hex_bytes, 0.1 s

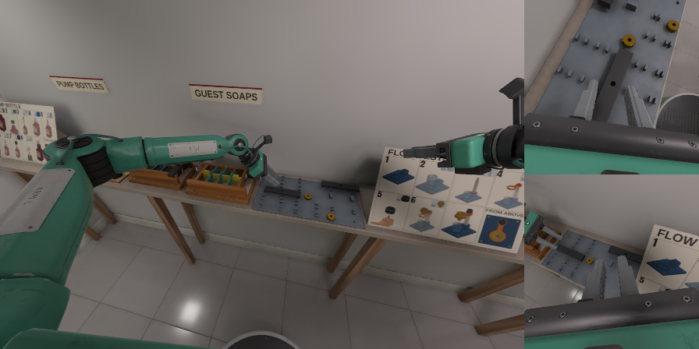R 359 229 349, -29 57 77, 94 0 35, 18. L 51 454 506, 68 74 0, 1 0 -100, 37. Base. Camera 1351, 0 65 76, 100 0 0

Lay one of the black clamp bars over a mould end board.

800800800800800800D687F4804878778866888A95800800800
